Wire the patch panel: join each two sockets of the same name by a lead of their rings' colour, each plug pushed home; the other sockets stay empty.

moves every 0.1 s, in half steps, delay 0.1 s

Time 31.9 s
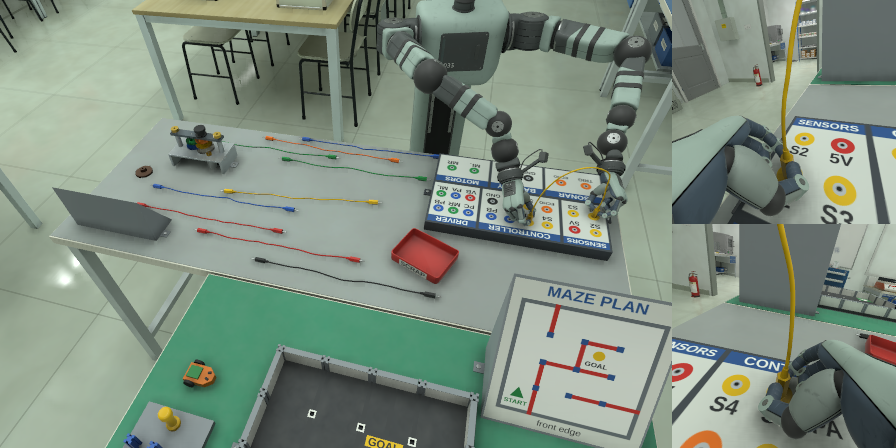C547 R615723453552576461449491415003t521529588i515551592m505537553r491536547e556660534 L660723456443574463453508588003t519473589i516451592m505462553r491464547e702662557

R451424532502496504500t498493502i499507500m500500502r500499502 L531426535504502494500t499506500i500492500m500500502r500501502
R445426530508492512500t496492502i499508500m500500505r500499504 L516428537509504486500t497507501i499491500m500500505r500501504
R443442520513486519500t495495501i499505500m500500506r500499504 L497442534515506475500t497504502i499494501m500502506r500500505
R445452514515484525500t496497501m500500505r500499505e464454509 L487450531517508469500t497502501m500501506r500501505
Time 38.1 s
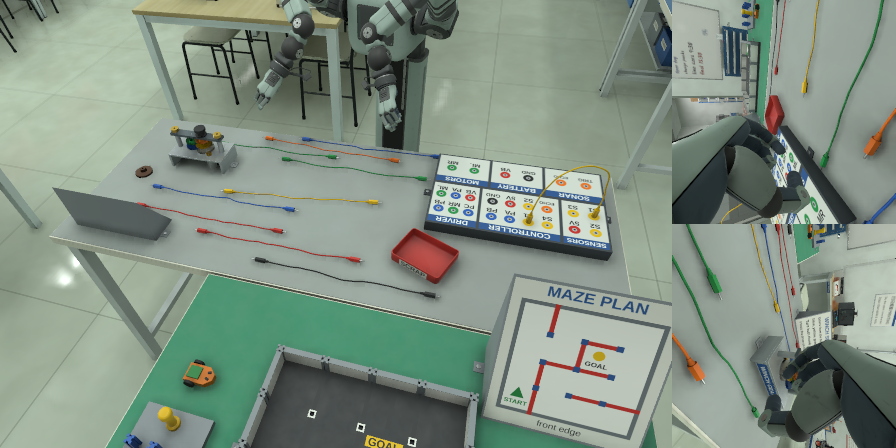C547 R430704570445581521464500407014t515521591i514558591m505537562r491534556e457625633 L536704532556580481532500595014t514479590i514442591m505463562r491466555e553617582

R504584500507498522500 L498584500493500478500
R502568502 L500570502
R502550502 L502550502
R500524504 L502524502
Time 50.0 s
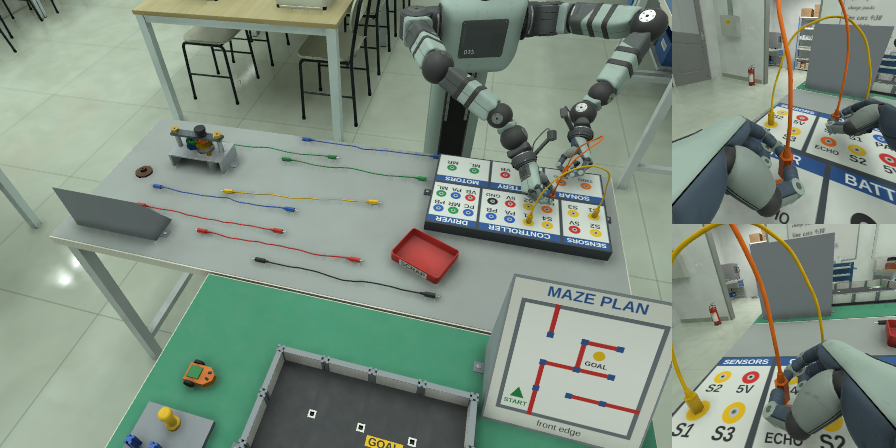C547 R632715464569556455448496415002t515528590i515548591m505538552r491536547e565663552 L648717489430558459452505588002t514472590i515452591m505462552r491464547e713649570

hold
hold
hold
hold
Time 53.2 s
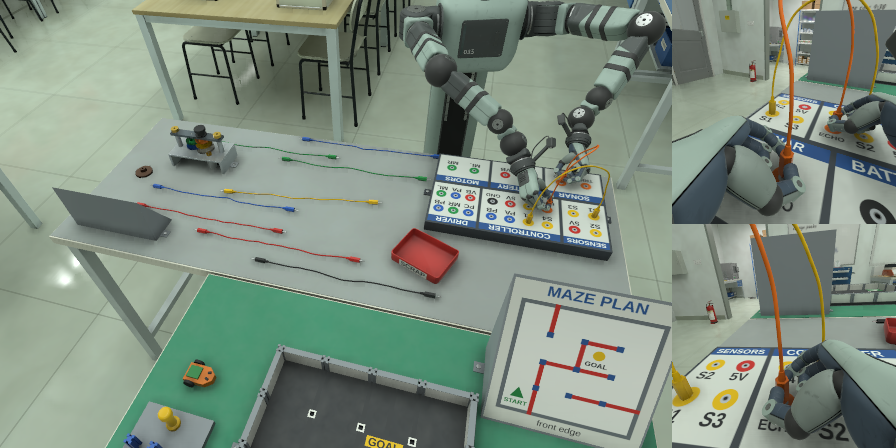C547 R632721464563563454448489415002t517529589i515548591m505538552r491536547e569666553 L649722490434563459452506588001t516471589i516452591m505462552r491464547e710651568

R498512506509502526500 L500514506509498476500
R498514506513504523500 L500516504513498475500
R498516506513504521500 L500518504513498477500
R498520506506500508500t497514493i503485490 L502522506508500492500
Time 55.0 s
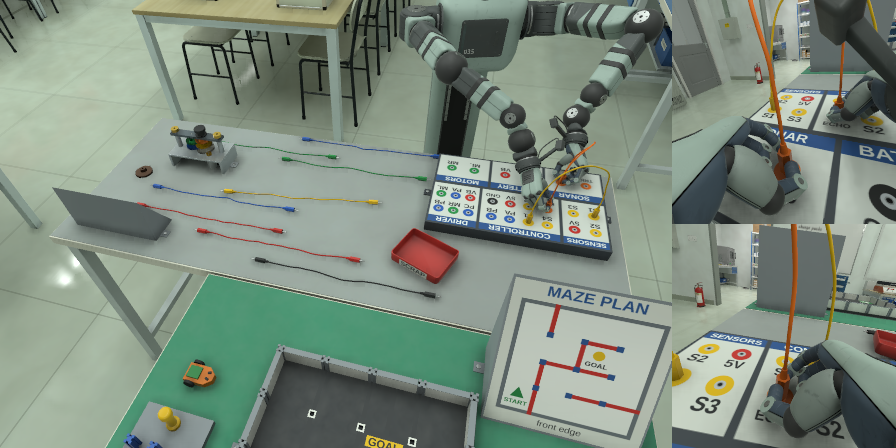C547 R631723464554572457448487415002t519529589i515549591m505538552r491536547e575666554 L649725490443573462452508587002t518471589i517451591m505462552r491464547e707648566

R488484510e480494497 L508484510
R481468517i500500499 L517468517t500500499i501500499
R463442530500498502500t500498500i500502499 L527442527500502498500t500502500i501498499
R450426538502496504500t499493500i499507499m500499502r500499502 L535426535504502494500t499507501i500493499m500501502r500501502
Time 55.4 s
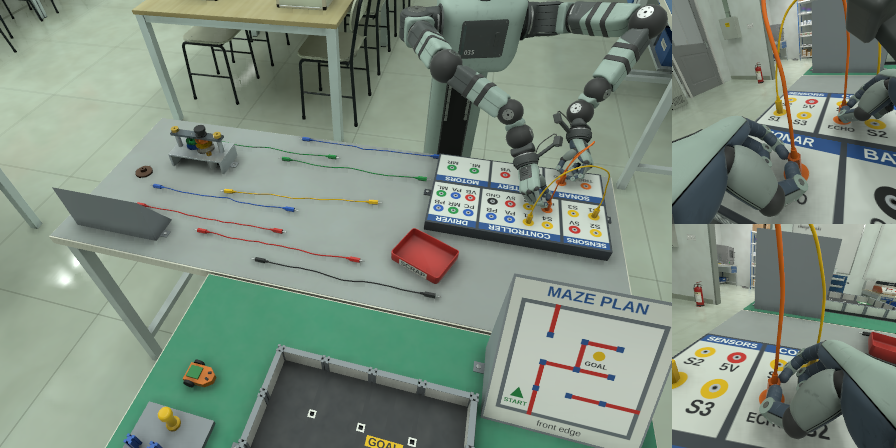C547 R629719466553573457448488415003t519528589i516550591m505538552r491536547e570663553 L652720492443573463452507587003t518472588i516450591m505462552r491464547e710646568

R441428534508494512500t497492502i498508500m500499506r500499504 L528428537509502484500t497507502i498492500m500501506r500502505
R441444528515490519500t496495501m500498506r500499504 L515442535515504473500m500501507r500502505
R441452524517488525500t497498501m500499506r500499505 L507450530519506469500m500501506r500501505
R441454522517488525500t498499500m500500504r500499504 L505452530519506469500t498501501m500500504r500501504
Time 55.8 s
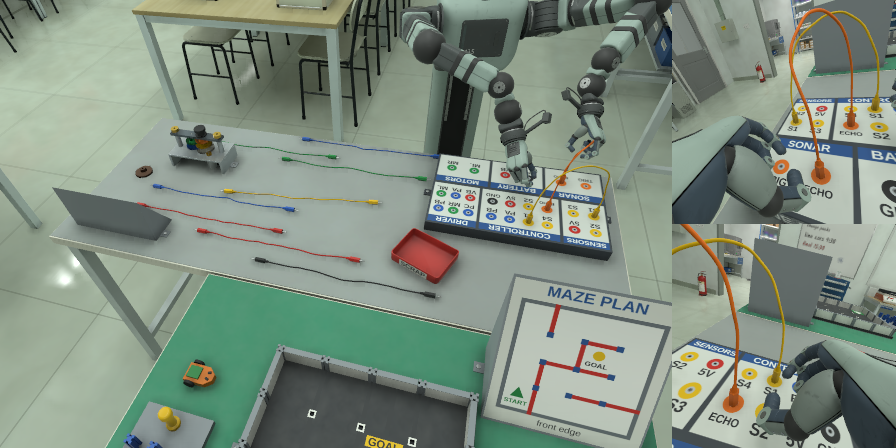C547 R616705474546582467456489411013t515521590i514558591m505536559r491534552e555646554 L658706500454584471456507589013t515479590i515442591m505464559r491466552e712632578

R441452524515488525500m500501503r500499503 L505450532519504469500m500500503r500500503
R441452524515488527500r500500502 L507450534517504467500
R441452524513486527500m500500501 L505450532517504467500
R441454524513486527500m500500501 L505454532517506467500e458454510
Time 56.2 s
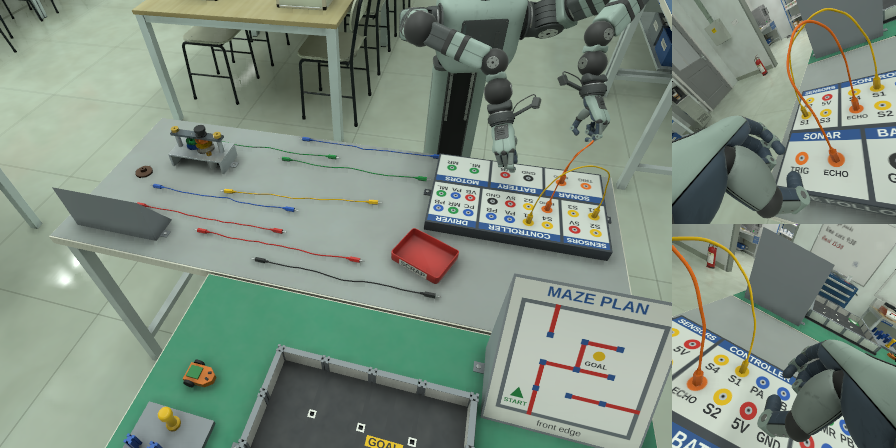C547 R605697478534592479464491407014t515521590i514558591m505537562r491534555e551638557 L660697506472594482460505591014t514479591i515442591m505464562r491466555e707622581

R439458525513486529500 L507456532517506467500
R437462527511486530500 L507460534517506469500
R433474529511486530500 L507472536515504471500
R427488531509486532500 L508486540513504473500
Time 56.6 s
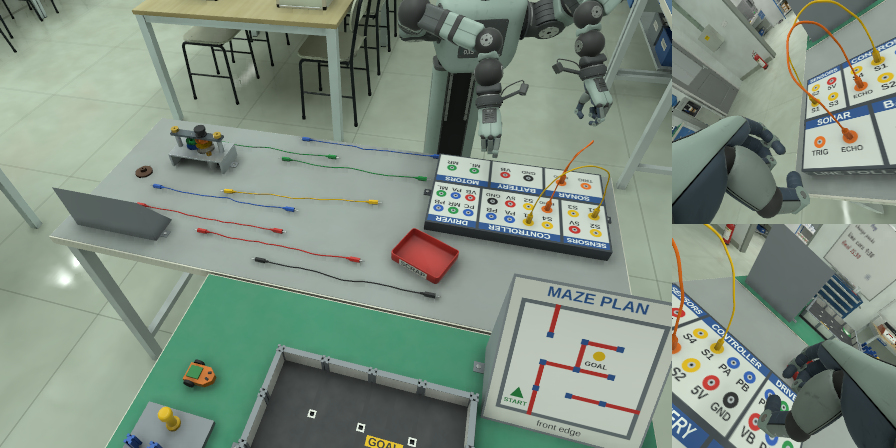C547 R592688484516598490476494403014t515521590i514558591m505537562r491534555e547629562 L663688513493600494464503593014t514479591i515442591m505464562r491466555e698612584

R423496531509486532500e473486515 L510496542511504474500
R423498531509486532500e469488515 L510500544511506476500
R425498531507484532500 L510500542511506476500
R425500533505484532500 L510498542511504476500
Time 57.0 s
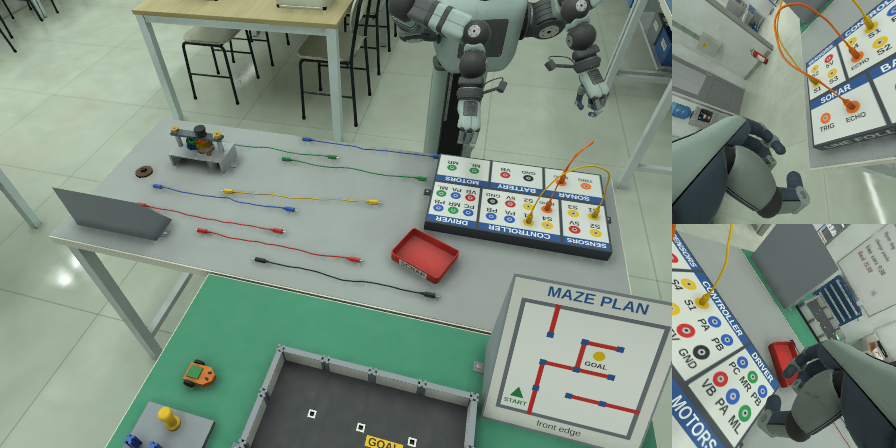C547 R573688492491600498489497401014t515521590i514558591m505537562r491534555e539623567 L666688522514599503469502595014t514479591i515442591m505464562r491466555e691606587

R423500533505484532500 L510498542509504476500
R427498531505486532500 L508498540509504478500
R441498526503488526500 L507500534507504480500
R459500520503490520500 L507500524505504486500
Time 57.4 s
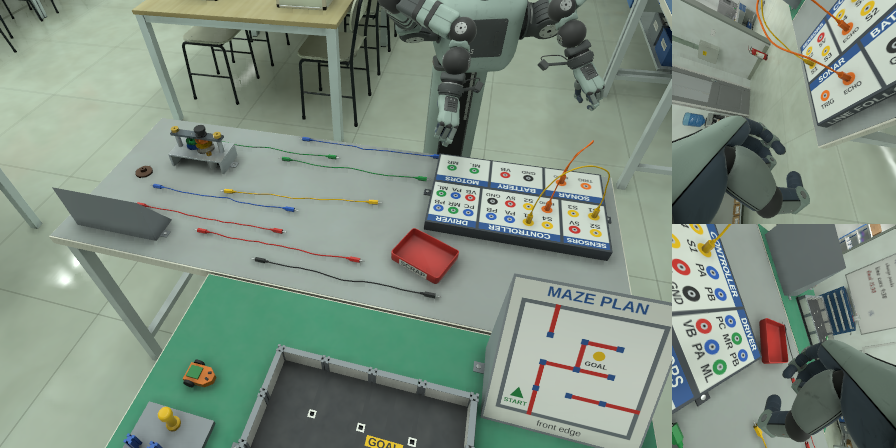C547 R559688497472596499499499400014t515521590i514558591m505537562r491534555e535620571 L668687529528596508471501596014t514479591i515442591m505464562r491466555e686603588

R476500511 L503500514504502492500
hold
R500498502 L500500502
hold
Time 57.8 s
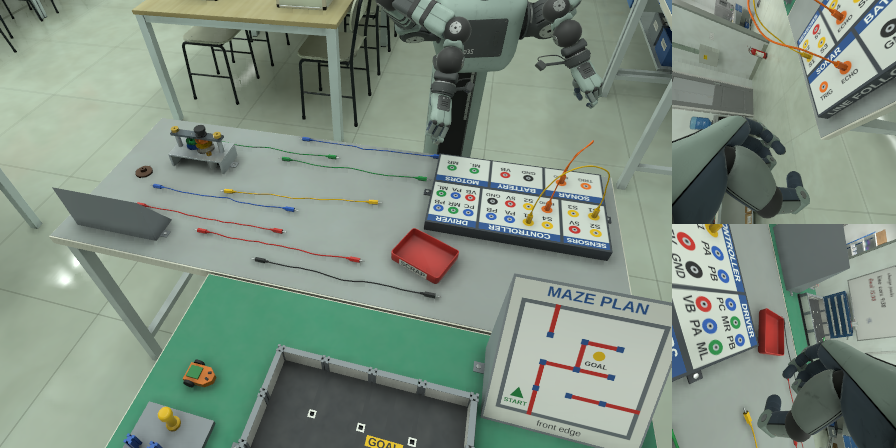C547 R555688499466594499502500400014t515521590i514558591m505537562r491534555e532619573 L669687532534594509472500596014t514479591i515442591m505464562r491466555e683602588

hold
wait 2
R502498502 L502502504
hold
L500500502
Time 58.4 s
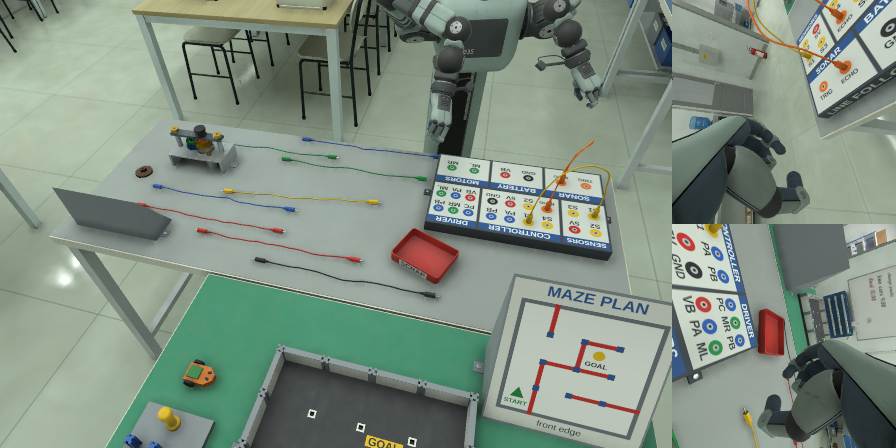C547 R555687499466594499502500400014t515521590i514558591m505537562r491534555e532619573 L669688532533594509472500596014t514479591i515442591m505464562r491466555e683602588

hold
hold
B501499499
B503494497
B507488494
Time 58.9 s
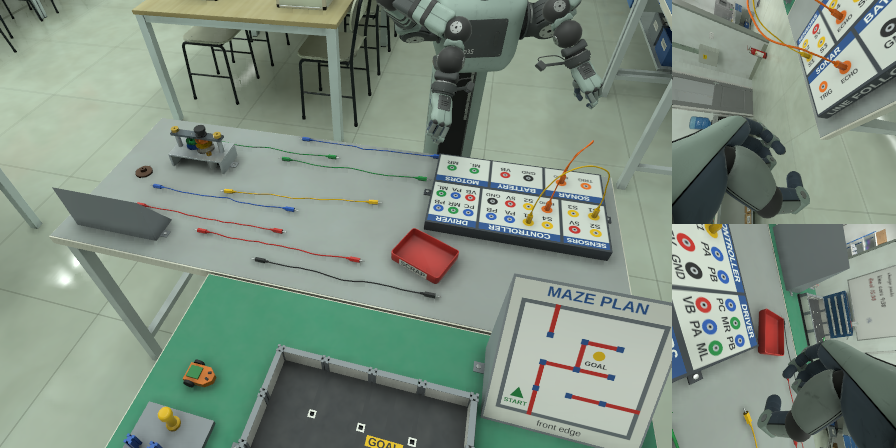C547 R555687499466594499502500400014t515521590i514558591m505537562r491534555e531619573 L668688532533594509473500596014t514479591i515442591m505464562r491466555e682602588

B510481490
B514475485
B517468482
B521463479
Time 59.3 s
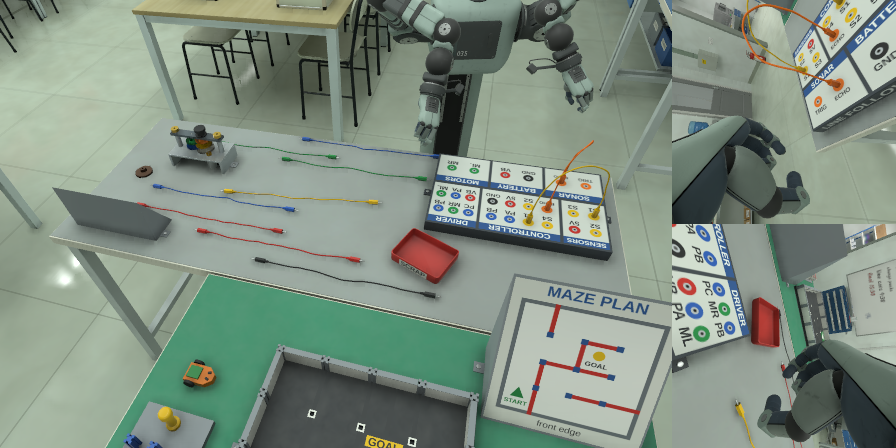C547 R545687497466594500499500400014t515521590i514558591m505537562r491534555e523619572 L659688526533594508475500597014t514479591i515442591m505464562r491466555e674602582

B523458477
B526453474
B528448471
B529445469
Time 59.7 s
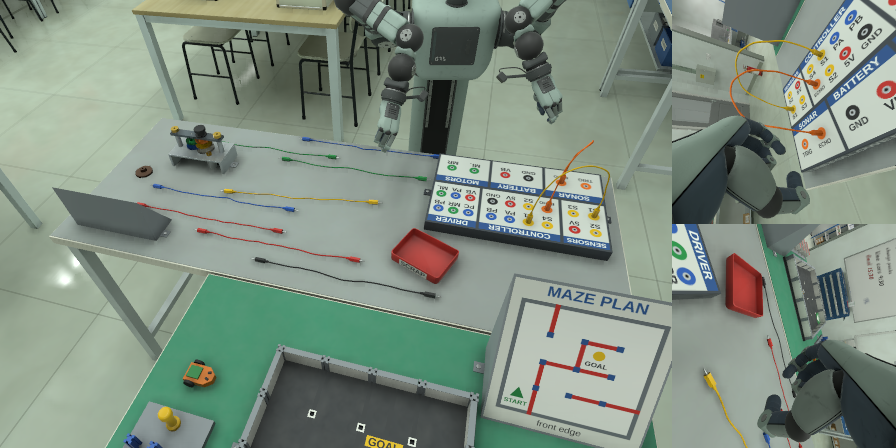C547 R517687493466594503493500400014t515521590i514558591m505537562r491534555e501619569 L633688515534594506482500598014t514479591i515442591m505464562r491466555e652602569

B531441467
B533438465
B534436464
B534435463
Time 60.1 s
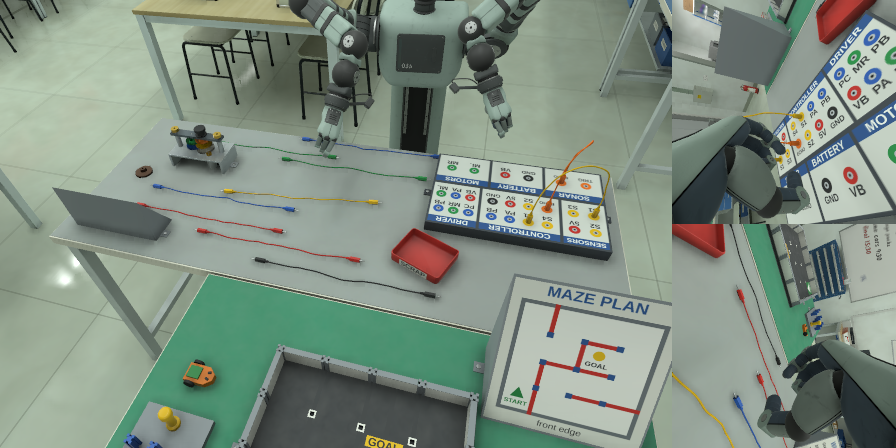C547 R473687490467594506482500402014t515521590i514558591m505537562r491534555e461619568 L591688499534594502493500600014t514479591i515442591m505464562r491466555e611602550

B535434463
B535434463
B535434464
B534435464
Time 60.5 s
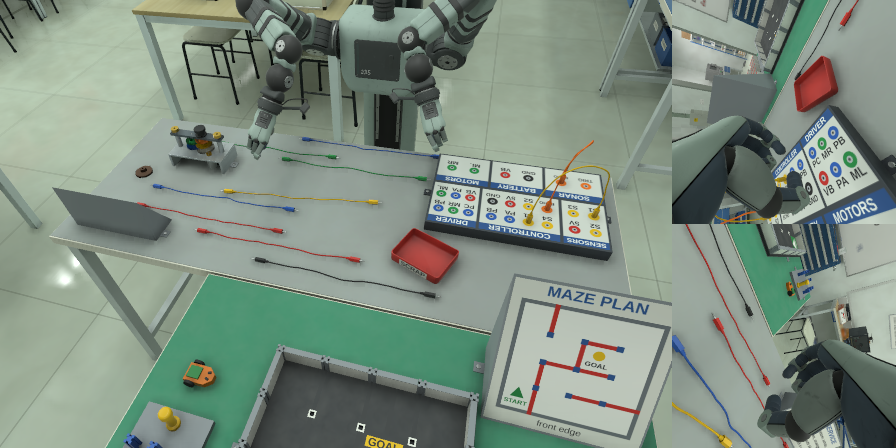C547 R434687492468594509473500404014t515521590i514558591m505537562r491534555e434619570 L552688490535594499502500600014t514479591i515442591m505464562r491466555e582602540

B533438465
B531441466
B530444468
B528447471
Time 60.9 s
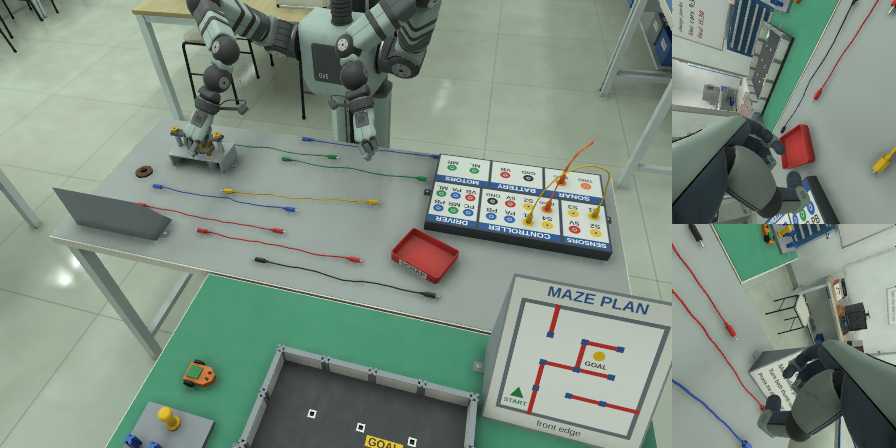C547 R392688498469594513463500407014t515521590i514558591m505537562r491534555e401619576 L509688484535594495512500599014t514479591i515442591m505464562r491466555e545602531

B527451473
B524456476
B521462478
B518468482
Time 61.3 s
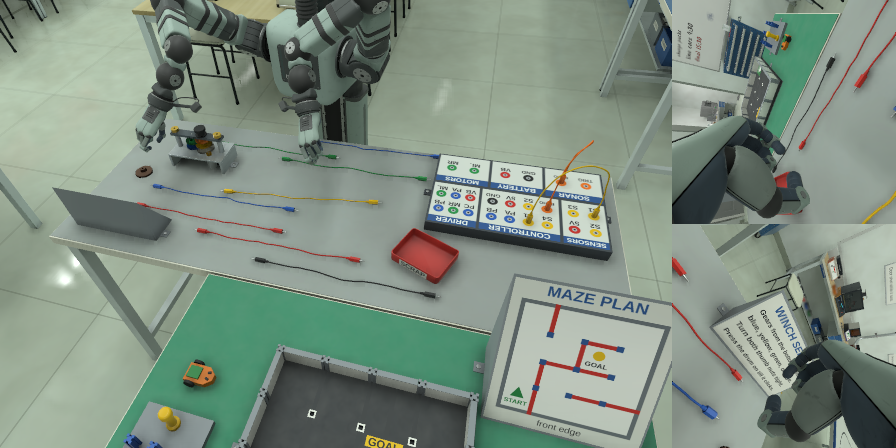C547 R360688506470594515456500410014t515521590i514558591m505537562r491534555e375619583 L476688482534594493520500598014t514479591i515442591m505464562r491466555e515602526

B515473485
B511479489
B508486492
B504493495
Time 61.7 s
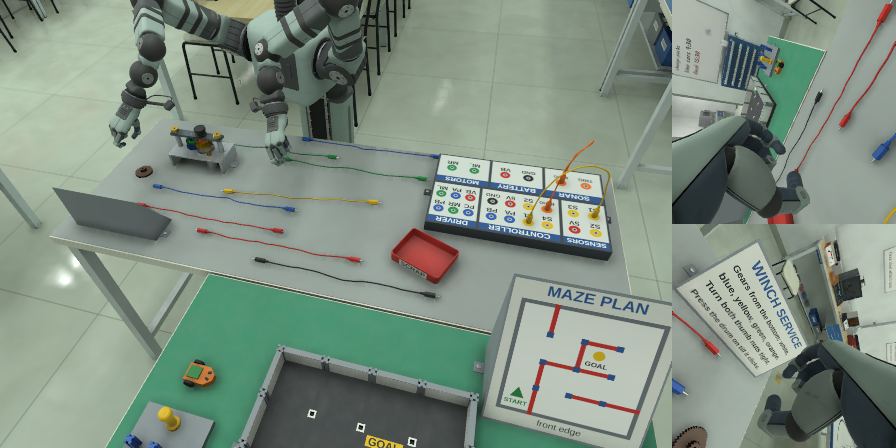C547 R341688512471594517451500413014t515521590i514558591m505537562r491534555e359619588 L455688483534594491525500597014t514479591i515442591m505464562r491466555e496602524

R506498500500500502500
R506498500
hold
hold
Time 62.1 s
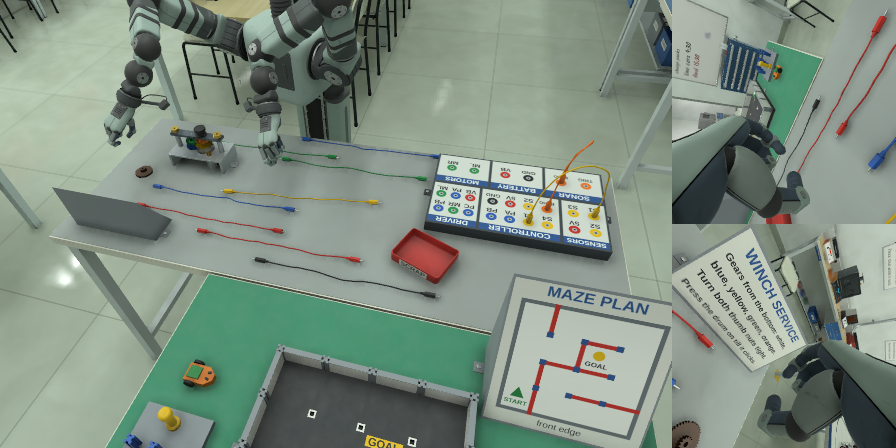C547 R340687513470594517451500413014t515521590i514558591m505537562r491534555e358619588 L454688483533594491526500597014t514479591i515442591m505464562r491466555e495602524

hold
L500516500498500492500
R502498502 L502534498495500482500
L502556498493500472500e400516500
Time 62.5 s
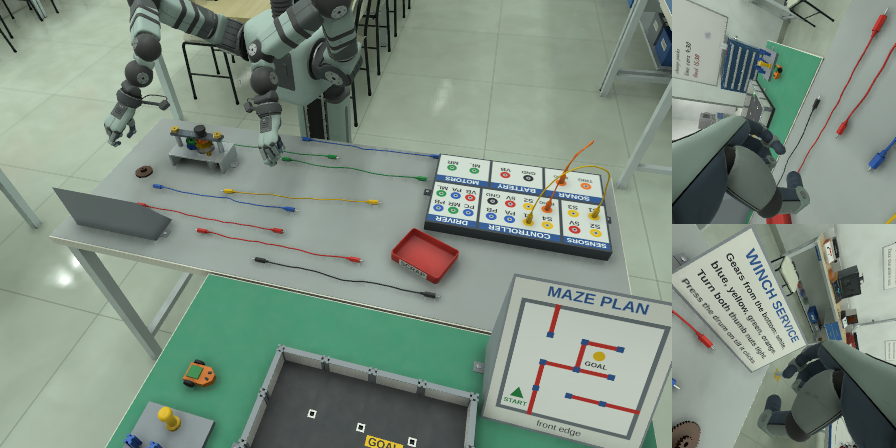C547 R340688513470594517451500413014t515521590i514558591m505537562r491534555e358619588 L454689483535593490526500597014t514479591i515442591m505464562r491466555e493602524

L500570498493502466500e374528505
L498578500491502464500e360544512
L498582500491502466500e366562507
L502584500493500472500
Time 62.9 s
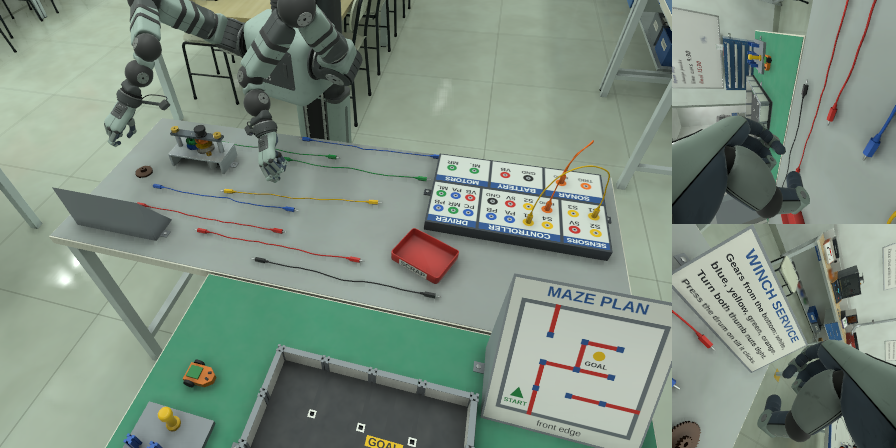C547 R340687513470594517451500413014t515521590i514558591m505537562r491534555e358619588 L454702482555582485526500596014t514479591i515442591m505464562r491466555e469608525

R504498502 L502582500495500480500
L504568500498500488500
L502548502
L502524502
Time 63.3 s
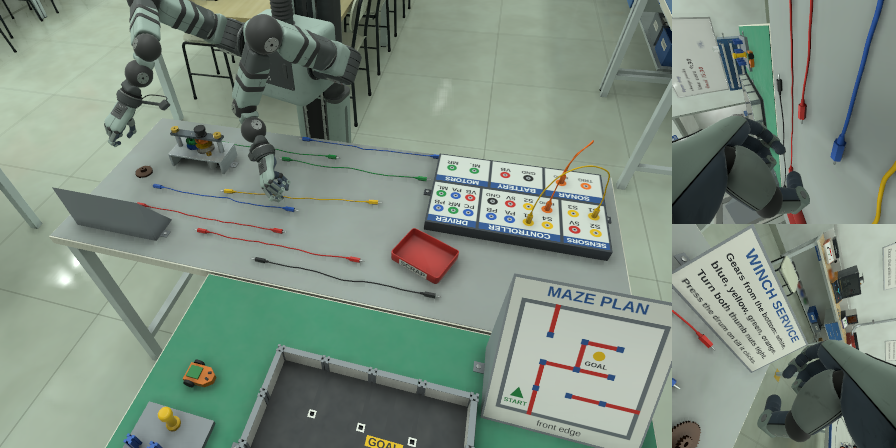C547 R340688513470594517451500413014t515521590i514558591m505537562r491534555e358619588 L454719481567572482527500596014t514479591i515442591m505464562r491466555e450623524

hold
L502500502
hold
hold
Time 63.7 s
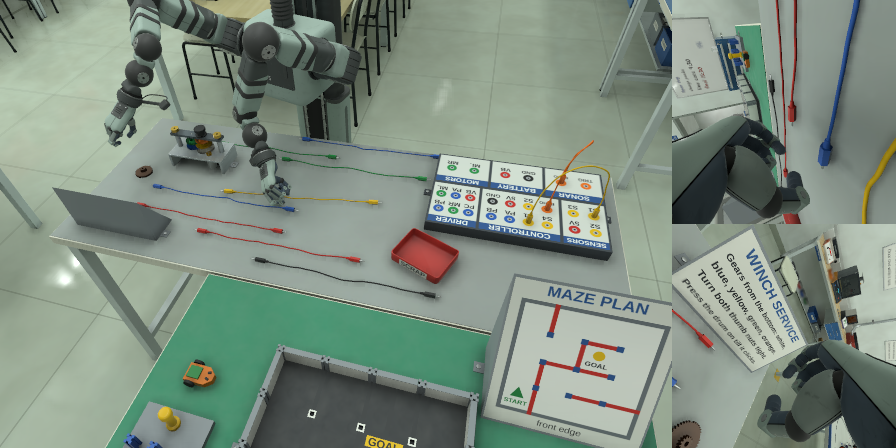C547 R340688513470594517451500413014t515521590i514558591m505537562r491534555e358619588 L455722482567572482527500596014t514479591i515442591m505464562r491466555e449626523

hold
L502498500
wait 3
L504518500498500502500
L506538500498502502500
L506546502
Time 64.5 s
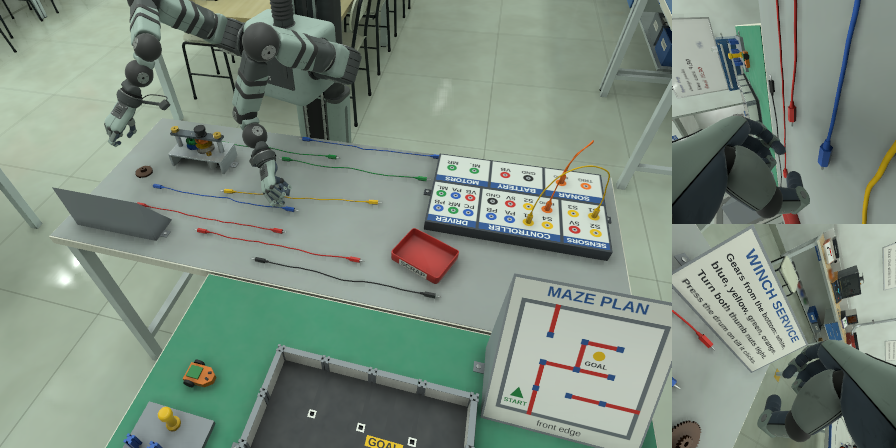C547 R340687513470594517451500413014t515521590i514558591m505537562r491534555e358619588 L455723481567572481527500596014t514479591i515442591m505464562r491466555e448627523

L504544502
L504534502
L502522500
L502510502
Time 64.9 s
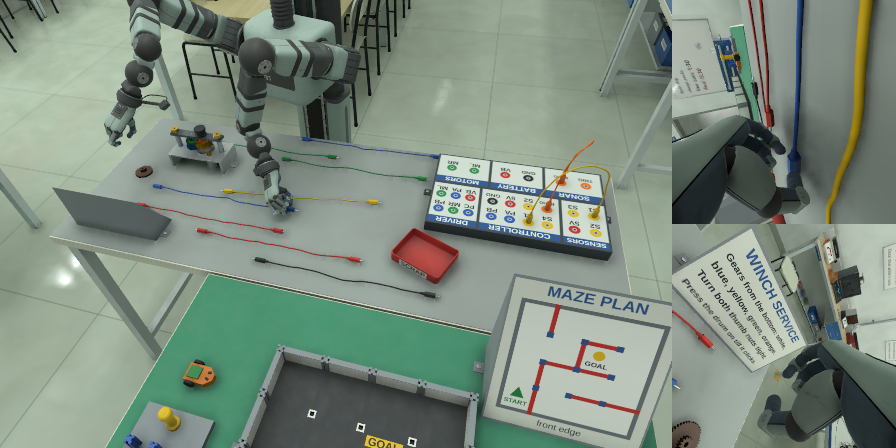C547 R340688513470594517451500413014t515521590i514558591m505537562r491534555e358619588 L455733481567572480528501596014t514479591i515442591m505464562r491466555e445635521

L502504502
hold
Lt501500500i499499501
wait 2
Lt501499500i500501500
Lt501495500i500505500
hold
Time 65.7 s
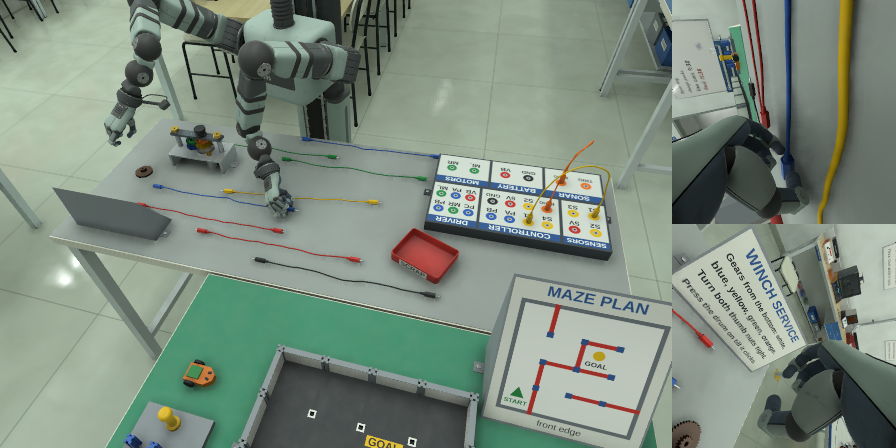C547 R340688513470594517451500413014t515521590i514558591m505537562r491534555e358619588 L455734481567572480528501596013t513479590i514442591m505464562r491466555e444636521

hold
Li501505500
hold
Lt501498500i501505500
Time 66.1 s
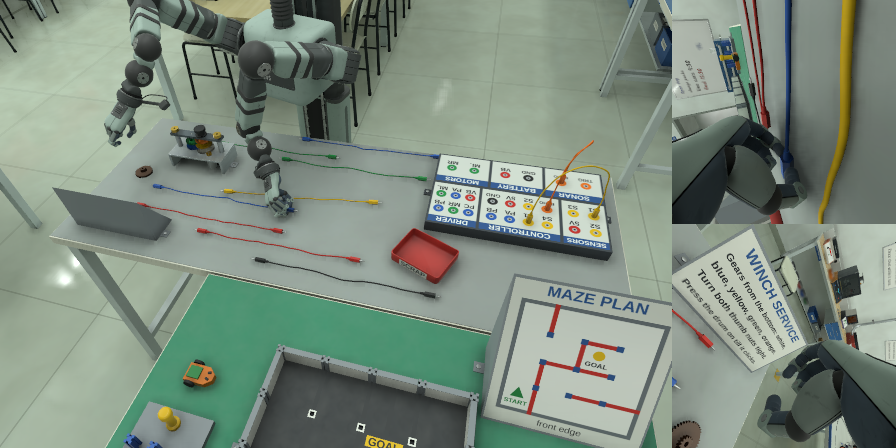C547 R340688513470594517451500413014t515521590i514558591m505537562r491534555e358619588 L455733481567572480528501596007t514475590i515446591m505464562r491466555e444636521

Li500504500
Lt500497500i500504500
Lt501499499i501503499
Lt502492496i502508495m500500498r500500498
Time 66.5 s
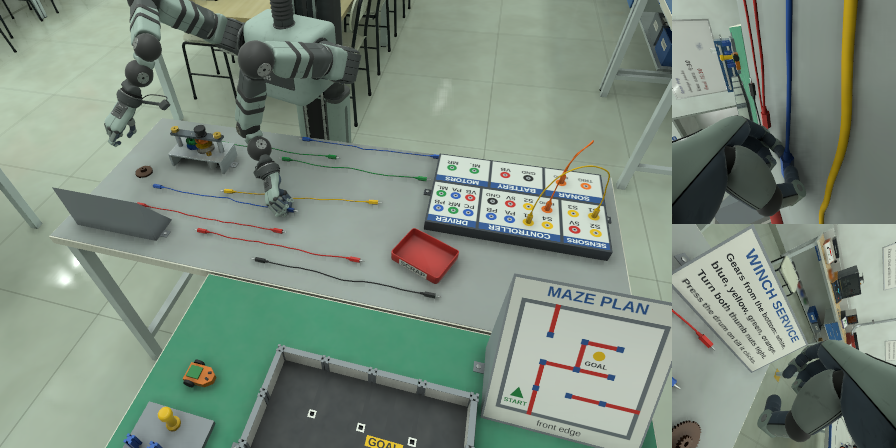C547 R340688513470594517451500413014t515521590i514558591m505537562r491534555e358619588 L455733481567572480528501596004t514473590i515450592m505464562r491466555e444636521

Lt502486492i503514491m500500497
L502500504t502485492i503514491r500500498
L500494504t502484492i502514492m500500497r500500498
L498482502t502487494i503513494m500500497r500500498
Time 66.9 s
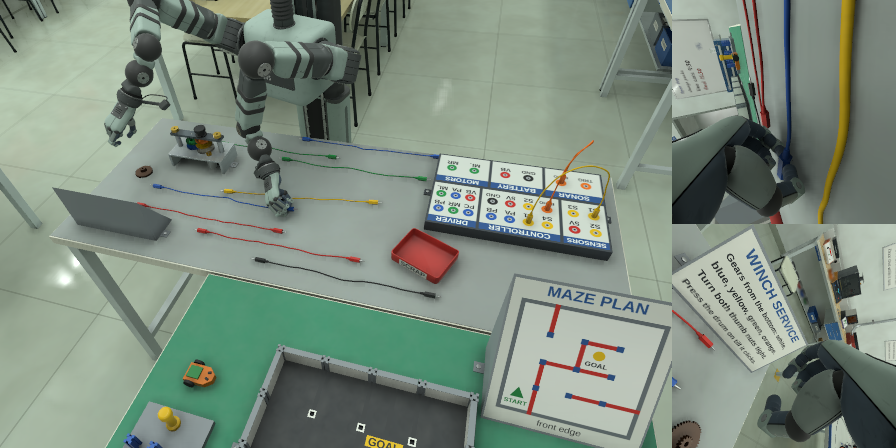C547 R340688513470594517451500413014t515521590i514558591m505537562r491534555e358619588 L455733481567572480528501596001t515471589i515452590m505464559r491466553e444635521

L494464502t501492497i502509496r500500498
L488450500500502502500t500495498i501507497m500500497r500500498
R502498502 L478450489502506512500r500500498
L469456473507510522500t500494497m500500498r500499498
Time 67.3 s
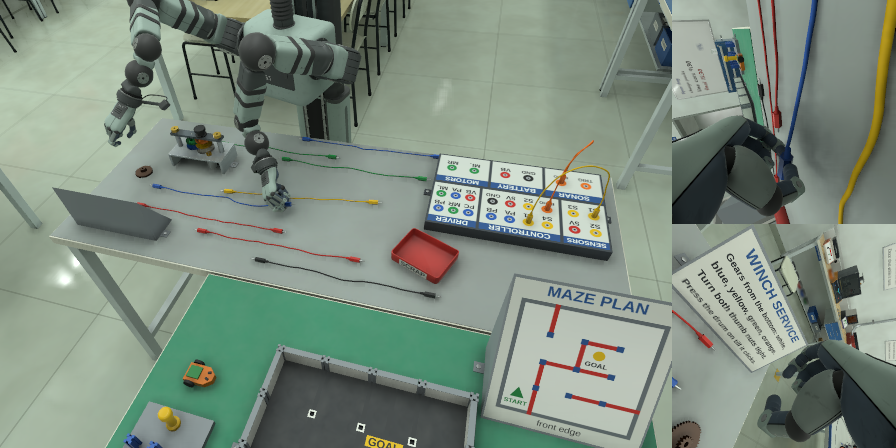C547 R340688513470594517451500413014t515521590i514558591m505537562r491534555e358619588 L454727481566572480528501596001t515472590i516452591m506464556r491466551e446630523

R500498500 L466466461509512530500m500500498r500499498
L464474457511514532500
L466478457511514532500
R500500500 L464480457513514531500m500499499r500499499
